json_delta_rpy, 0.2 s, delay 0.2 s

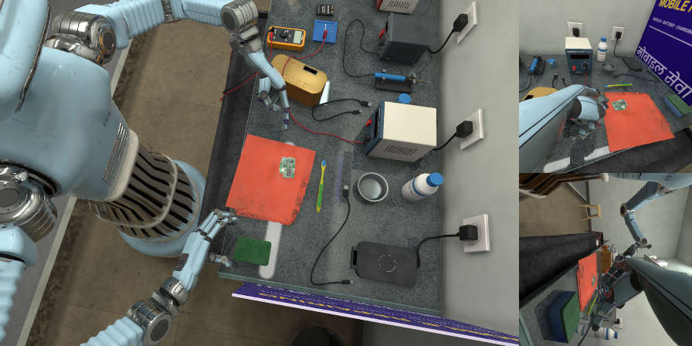R 421 -164 109, 75 12 -65, -12 99 5, 87, tips 16 37 127, 25 141 127, 6 141 127, -11 141 122, -28 144 106. L 447 200 127, -38 -63 -67, -91 13 39, 0, tips 34 -119 86, 32 -167 127, 6 -62 69, -9 -58 63, -21 -58 56. Camera 520 -213 889, -6 29 -95, 99 16 -1

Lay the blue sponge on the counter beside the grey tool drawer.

{"right": {"position": {"x": -1.4, "y": 0.4, "z": 1.5}}, "left": {"position": {"x": 0.0, "y": 0.1, "z": 0.0}}}
